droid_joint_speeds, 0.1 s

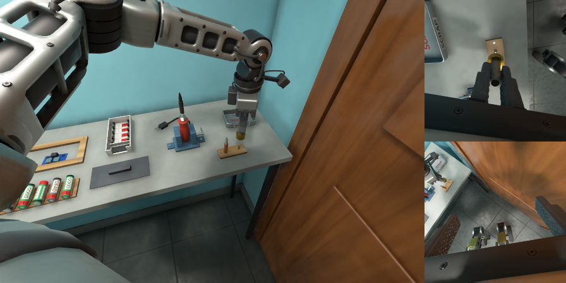R joints 11 140 56 103 -38 98 -129, 253 -190 554, 50 0 -87, 0 -100 0, 110. L joints 102 23 -118 76 -72 71 155, 528 138 107, 0 0 -100, -95 -32 0, 15. Torso joints 420. Base. Head 25 46. Camera 113 35 475, 63 30 -72, 43 -90 0

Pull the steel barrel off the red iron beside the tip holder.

[0.00, 0.00, 0.00, 0.00, 0.00, 0.00, 0.00, 0.00, -0.24, -0.06, -0.07, -0.10, -0.12, -0.21, 0.00, 1.00, 0.000, 0.000, 0.000, 0.00, 0.00, 0.00]
